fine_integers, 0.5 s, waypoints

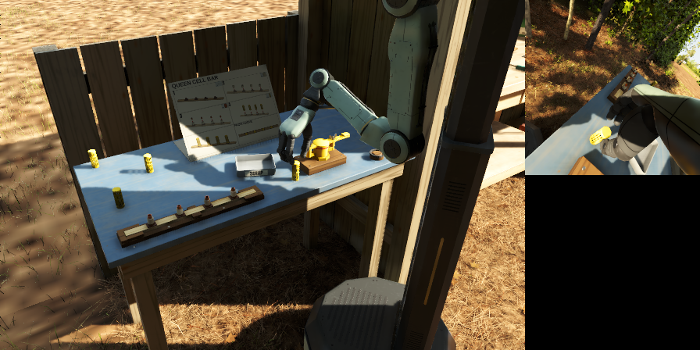R 370 -16 932, 0 0 -100, 50 87 0, 40, tips 19 26 149, 31 85 150, 8 85 150, -13 48 80. Base. Camera -4 1171 1641, 33 -78 -53, -93 -38 -2
37045,-1627,93235,-8143,-30339,-30,3988,1944,2600,14867,3064,8491,14980,795,8506,14955,-1349,4808,7991,0,0,0

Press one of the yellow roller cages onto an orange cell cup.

37089,-1629,89818,-8151,-30362,-24,3210,1980,2795,14845,3062,8326,14966,799,8324,14939,-1350,4794,7942,27,0,-4
